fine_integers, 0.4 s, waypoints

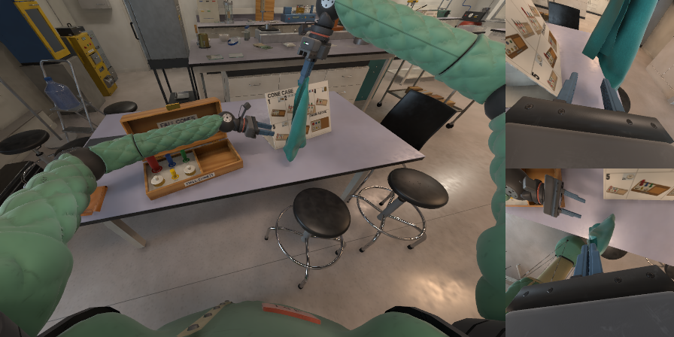R 801 -184 402, -5 20 -98, 64 -74 -19, 2. L 815 -83 180, 12 -95 -28, -99 -13 0, 44. Base. Head 0 46. Camera 145 -1 624, 69 0 -72, 0 -100 0
80120,-18411,40167,-27533,-10153,-282,202,81513,-8337,17988,15221,-13377,11435,4373,0,0,0,-11,7984

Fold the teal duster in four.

80161,-18468,40132,-27532,-10169,-278,34,82687,-12835,17876,15112,-12079,12681,4373,4,-19,0,-19,7983
